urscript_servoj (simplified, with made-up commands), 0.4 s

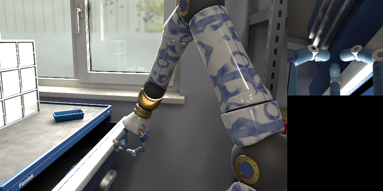R joints 90 26 -10 114 49 34 -92, 84 -489 68, 32 -30 -90, 63 -64 44, 20, tips 0 -18 133, 15 9 133, -16 9 133. Torso joints 488. Camera 472 234 440, -53 -82 -21, -84 55 1
servoj([1.5635, 0.4550, -0.1676, 1.9855, 0.8489, 0.5954, -1.6095])
rq_move(219)
set_thumb([0.000, -0.018, 0.133])
set_index([0.015, 0.009, 0.133])
set_middle([-0.016, 0.009, 0.133])
set_torso([0.488])

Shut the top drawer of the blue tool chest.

servoj([1.4641, 0.5362, -0.1725, 1.8442, 0.8159, 0.5964, -1.4636])
rq_move(215)
set_index([0.016, 0.011, 0.134])
set_middle([-0.016, 0.011, 0.133])
